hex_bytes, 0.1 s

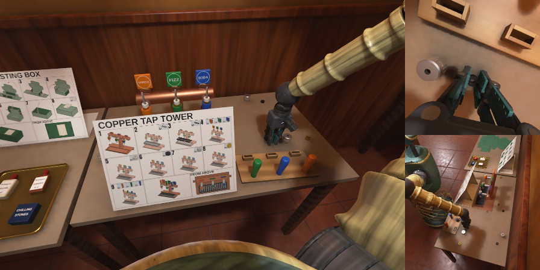R 309 583 581, -1 100 0, -99 0 -17, 18. Base. Camera 1322, 0 69 72, 100 0 0

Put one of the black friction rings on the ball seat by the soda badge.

7F7808797800800800FFF800800800
